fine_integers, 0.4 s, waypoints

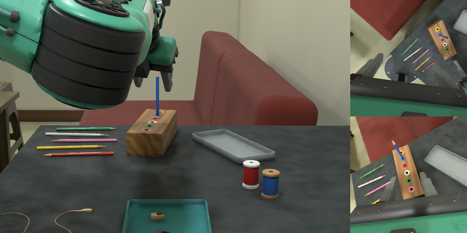R 565 -221 143, 52 47 -71, 60 -79 -9, 50. L 589 14 286, 0 0 -100, 0 -100 0, 110. Camera -65 -1138 355, 58 78 -24, 80 -60 0
56486,-22071,14329,-25215,-7953,-9858,4989,58930,1446,28577,-31391,-16,32,11000

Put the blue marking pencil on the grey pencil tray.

59398,-18383,12069,-21931,-10170,-12610,4989,58922,1435,28585,-31402,-14,19,11000
